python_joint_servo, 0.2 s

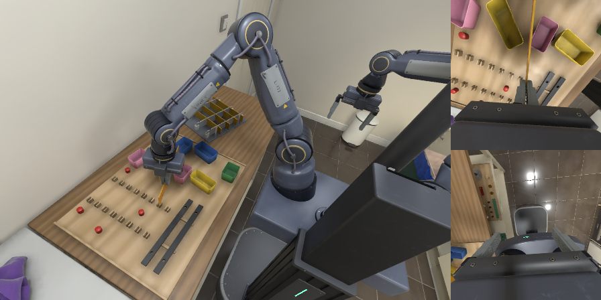R joints -43 25 12 99 -17 73 62, 304 52 284, 0 0 -100, 0 -100 0, 110. L joints 100 19 -37 103 33 51 -133, -176 527 117, -1 0 -100, 34 -94 0, 2. Torso joints 574. Base. Camera -503 248 695, 68 21 -70, 43 -89 15
right.servo_j([-0.750, 0.440, 0.214, 1.736, -0.303, 1.283, 1.090])
right.gripper.move(0.110)
left.servo_j([1.746, 0.336, -0.645, 1.796, 0.579, 0.886, -2.324])
left.gripper.move(0.002)
torso.move(0.574)
base.move(0.000, 0.000, 0.000)

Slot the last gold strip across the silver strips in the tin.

left.servo_j([1.566, 0.265, -0.666, 1.871, 0.509, 0.830, -2.031])
left.gripper.move(0.000)
